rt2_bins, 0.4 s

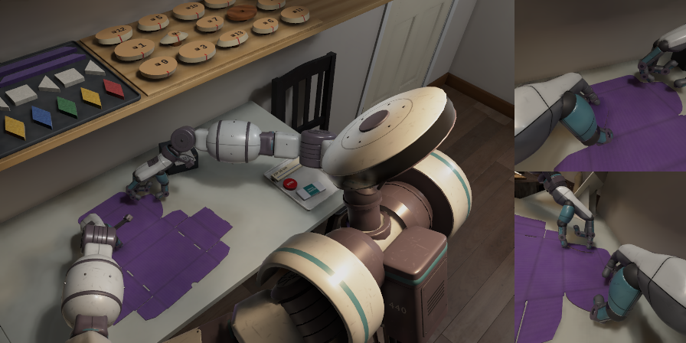R 829 19 834, -8 22 -97, 50 85 15, 28, tips 23 24 135, 24 92 136, 8 54 93. L 791 207 825, 8 -38 -92, -100 -6 -6, 43, tips 25 -17 153, 22 -106 157, 9 -54 91. Base. Camera -151 662 2087, 45 -56 -69, -73 -67 7

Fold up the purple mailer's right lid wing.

0 133 111 123 105 106 223 192 128 128 128 128 128 128 128 128 128 128 128 128 128 128 127 255 129 123 121 129 137 124 128 128 125 128 128 128
